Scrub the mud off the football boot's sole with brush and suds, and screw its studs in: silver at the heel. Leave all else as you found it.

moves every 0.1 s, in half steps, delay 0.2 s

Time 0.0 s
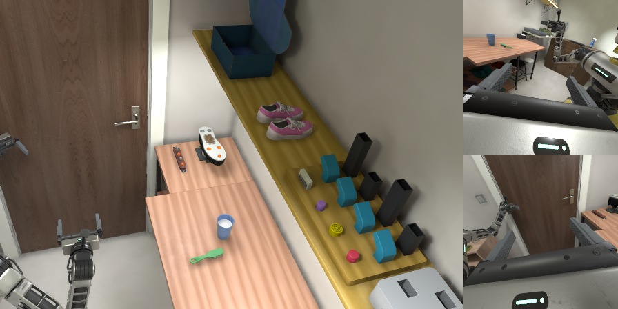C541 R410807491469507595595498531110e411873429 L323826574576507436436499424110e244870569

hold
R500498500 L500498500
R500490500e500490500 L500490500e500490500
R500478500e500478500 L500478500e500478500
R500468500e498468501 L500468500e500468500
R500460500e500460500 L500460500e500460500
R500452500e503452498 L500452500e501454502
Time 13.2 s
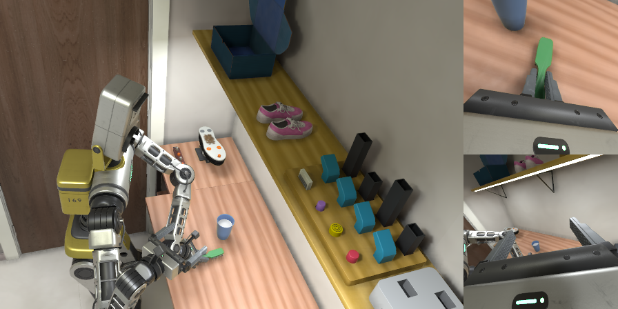C541 R505754443561507579579498439110e454820407 L527884516567567534545500411018e494815562

L497448500497498502500
L496436501494496505500
L500428507482488513500e528450534
L506426515473480520500e530442550
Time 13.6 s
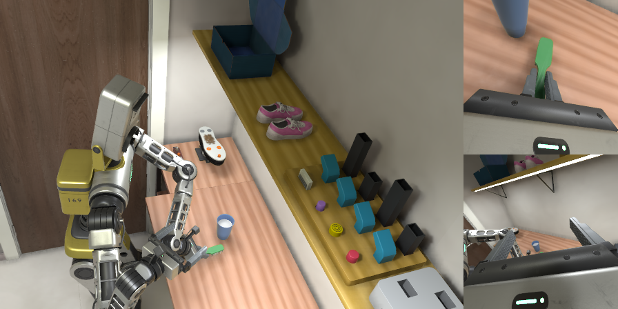C541 R505754443561507579579498439110e454820407 L526873516565569532546498411018e497809565

L510426520465474526500e524448569
L508424521460472530500e515466576
L508424521458472531500
L511424522458472531500
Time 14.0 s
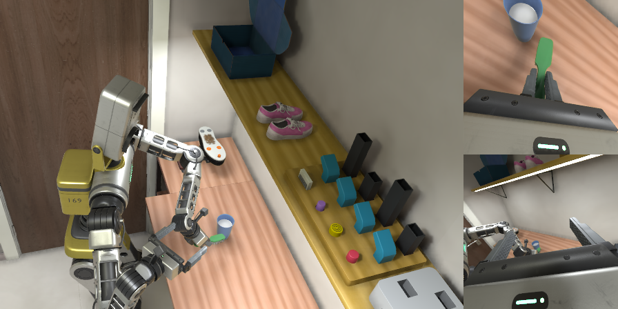C541 R505754443561507579579498439110e454820407 L527857520545586522562487423018e502799579

L513424520460470530500
L514430522461470532500
L521446532460472530500
L528466544458472531500
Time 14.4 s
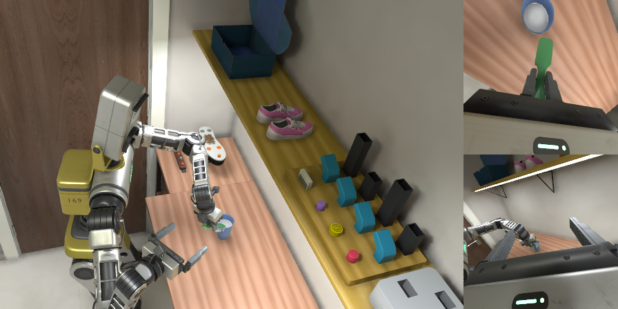C541 R505754443561507579579498439110e454820407 L529840525521598500581483444018e501796594

L536484555458472531500
L541494559460472530500
L541498559462472529500
L538498554465474526500
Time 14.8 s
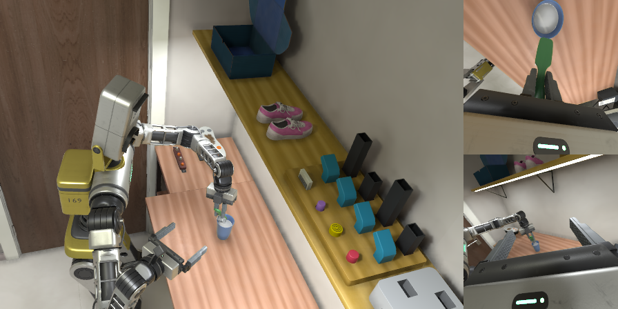C541 R505754443561507579579498439110e454820407 L537835536501596471594490467018e496800608

L528498541474482519500
L519498526484488512500
L508498511
L502500503498498501500
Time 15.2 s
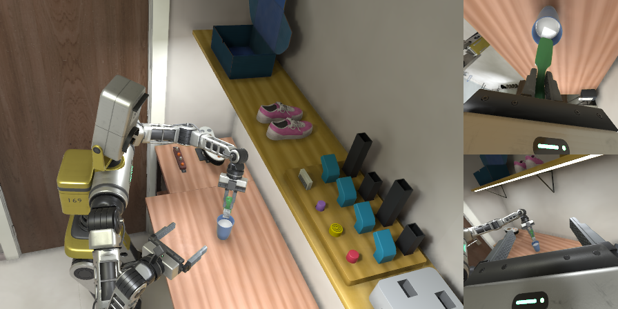C541 R505754443561507579579498439110e454820407 L543835545492587452598499483018e492804614

hold
hold
L500518500
L498536501
L498548501
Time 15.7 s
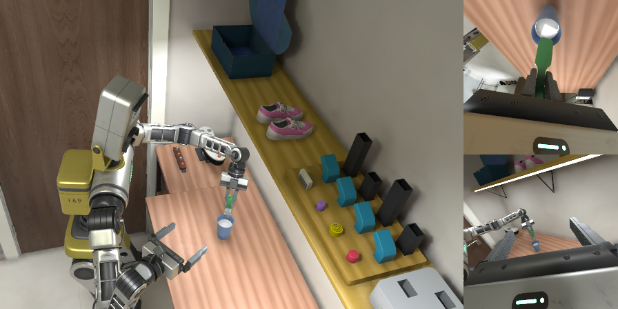C541 R505754443561507579579498439110e454820407 L544836545492587451599500484018e492804614

L500552500
L500558500
L500556500
L500546500
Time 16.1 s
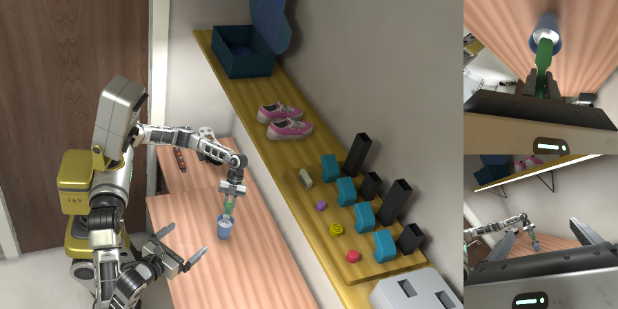C541 R505754443561507579579498439110e454820407 L544847545492587451599500484018e490809614

L500536500
L500520500
hold
hold
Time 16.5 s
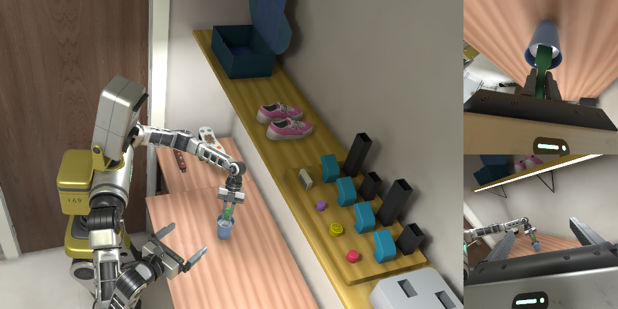C541 R505754443561507579579498439110e454820407 L544855546492587451599500484018e489812613

L500482500
L500464500
L500446500
L500436500
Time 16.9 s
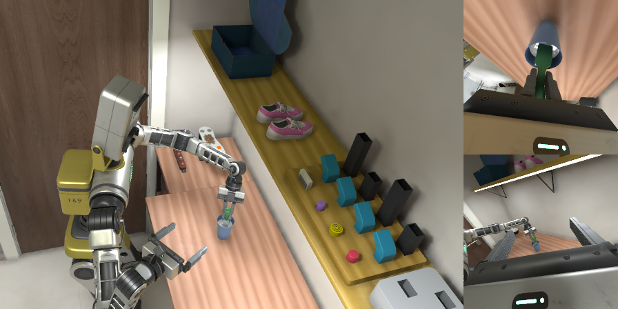C541 R505754443561507579579498439110e454820407 L544852545492587451599500484018e489811614

L499434506
L498438517504500499500
L490460550519502496500
L483484580531504492500
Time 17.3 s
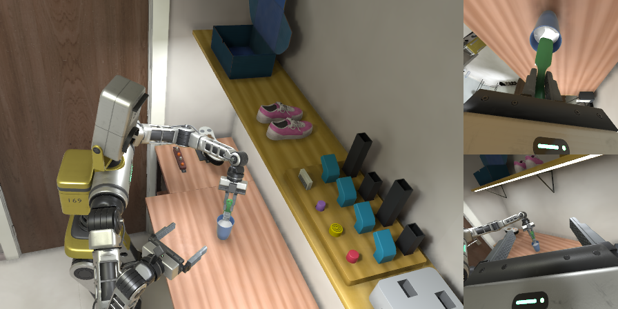C541 R505754443561507579579498439110e454820407 L543838547493588452599500484018e491805615

L478498601537504492500
L477502607538506491500
L477504610540506490500
L477502610542504489500
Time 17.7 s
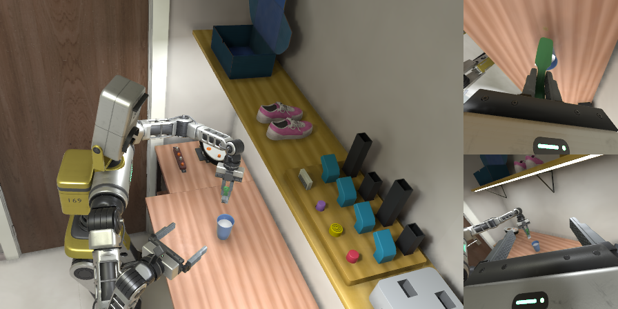C541 R505754443561507579579498439110e454820407 L539836567498597477598498480018e486799625

L477500610542504489500
L477500610541504492500
L477500610541504492500
L477498610540504490500
